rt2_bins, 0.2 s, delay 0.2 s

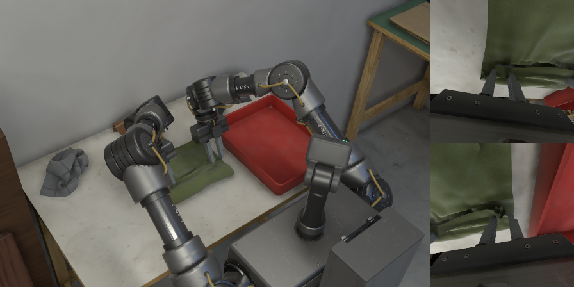R 507 -91 42, -41 1 -91, -2 -100 0, 26. L 505 96 44, -41 -10 -91, -2 -99 12, 26. Base. Camera -388 659 1212, 56 -46 -69, -61 -79 3

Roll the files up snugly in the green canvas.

0 133 129 134 128 108 128 184 133 128 134 134 107 129 184 128 128 128
